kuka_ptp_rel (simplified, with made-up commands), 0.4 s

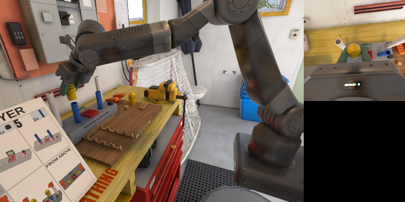R joints -31 46 53 -26 49 43, 734 275 200, 65 0 -76, 0 -100 0, 38. Torso joints 352. Base. Camera 244 637 376, 39 -83 -39, -91 -41 -3

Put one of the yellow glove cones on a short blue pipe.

PTP_REL {A1 0.06, A2 0.24, A3 0.41, A4 -0.21, A5 -0.60, A6 0.30}
GRIP(28.4)
